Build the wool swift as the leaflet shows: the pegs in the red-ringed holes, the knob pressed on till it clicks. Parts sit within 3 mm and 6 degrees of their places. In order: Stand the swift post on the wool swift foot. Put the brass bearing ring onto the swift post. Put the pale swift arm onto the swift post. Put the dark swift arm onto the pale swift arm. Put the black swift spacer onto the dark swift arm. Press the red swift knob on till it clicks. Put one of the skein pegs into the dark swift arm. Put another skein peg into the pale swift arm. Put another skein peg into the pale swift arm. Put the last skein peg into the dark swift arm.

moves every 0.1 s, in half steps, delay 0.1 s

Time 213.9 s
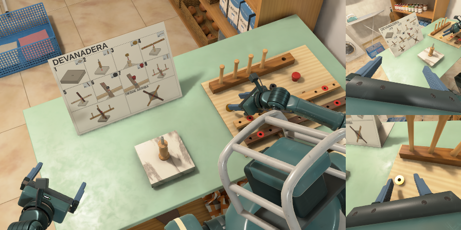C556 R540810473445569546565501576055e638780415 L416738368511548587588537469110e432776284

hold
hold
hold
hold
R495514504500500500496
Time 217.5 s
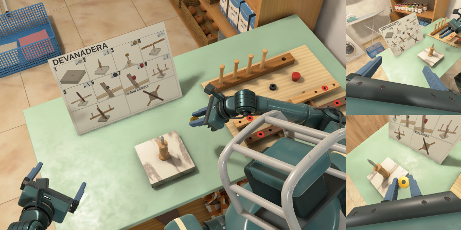C556 R499784435429569516523501597027e607777428 L417738368511548587588537469110e432776284

R446462443500480500500
R459470458500484500500
R473478472498490501500
R485488485
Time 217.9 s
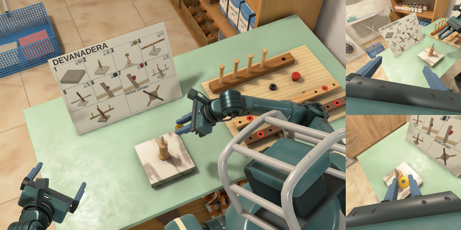C556 R488776423428569506509500600027e594773430 L416738368511548587588537469110e432776284

hold
hold
hold
R489500499
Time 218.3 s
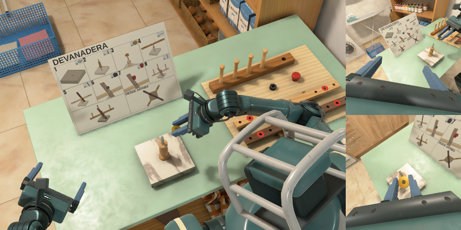C556 R486774421428569504507501600027e592772430 L417738368511548587588537469110e432776284

R474500497
R459500493
R452502493
R461508495502500501500
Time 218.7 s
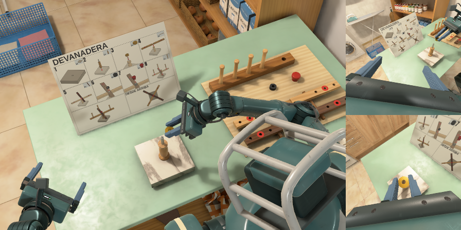C556 R480774420428569504507501600027e587772430 L416738368511548587588537469110e432776284

R474514497
R487518499
R496516499
R500514500
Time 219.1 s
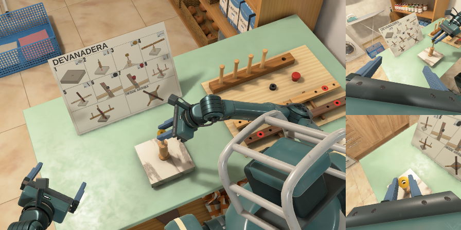C556 R475778420428569505507500600027e582772428 L417738368511548587588537469110e432776284

R500510500
R500506500
hold
hold
